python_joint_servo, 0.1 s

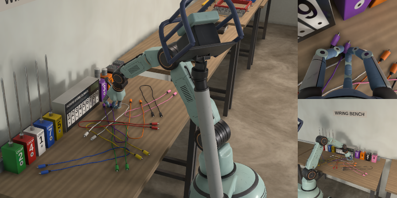R joints 18 16 98 -14 28 140, 553 -223 13, 36 -30 -88, -80 -59 -13, 6, tips 0 -18 147, 7 5 146, -4 5 142. Torso joints 80. Base. Camera -301 1491 1005, 32 -84 -45, -93 -37 3
arm.servo_j([0.319, 0.285, 1.714, -0.245, 0.485, 2.437])
arm.gripper.move(0.006)
arm.move_thumb(0.000, -0.018, 0.147)
arm.move_index(0.007, 0.005, 0.146)
arm.move_middle(-0.004, 0.005, 0.142)
torso.move(0.080)
base.move(0.000, 0.000, 0.000)

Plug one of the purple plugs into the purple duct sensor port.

arm.servo_j([0.322, 0.275, 1.704, -0.233, 0.507, 2.421])
arm.gripper.move(0.032)
arm.move_thumb(0.000, 0.015, 0.124)
arm.move_index(-0.028, -0.016, 0.109)
arm.move_middle(0.022, -0.013, 0.116)
